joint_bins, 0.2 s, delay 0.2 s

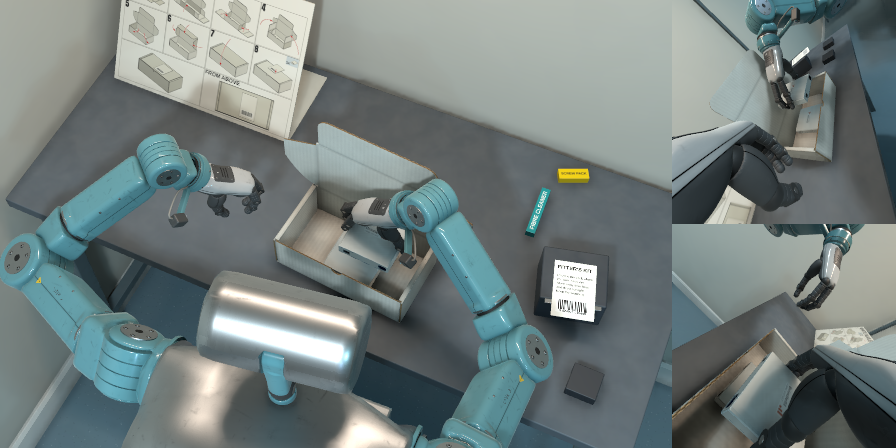R joints 72 11 -50 90 65 -83 -24, 535 26 925, 13 -3 -99, 13 99 -1, 96, tips 15 -12 123, 21 105 124, 4 101 125. L joints 55 62 -25 121 82 -81 -6, 473 268 970, 7 6 -100, -64 77 1, 26, tips 15 -26 124, 21 -67 125, 4 -67 125. Torso joints 231. Base. Camera -331 -269 2454, 48 21 -85, 37 -93 -1

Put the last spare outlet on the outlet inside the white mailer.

118 128 123 123 122 139 122 225 128 128 128 128 128 128 128 128 128 128 128 128 128 128 128 128 69 128 128 128 128 128 128 128 128 128 128 128 128 128
